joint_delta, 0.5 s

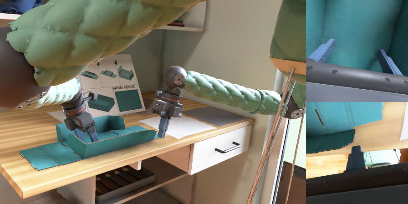R joints 16 24 -49 113 34 -93 63, 540 1 839, 3 21 -98, -11 -97 -21, 0. L joints 41 47 -69 96 75 -63 -57, 689 213 818, -5 -38 -93, -99 12 0, 101. Torso joints 885. Base. Camera -84 812 1221, 62 -74 -25, -75 -65 7

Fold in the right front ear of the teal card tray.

R510477491485493493506500 L500498498498498499501501 T499 B500500500
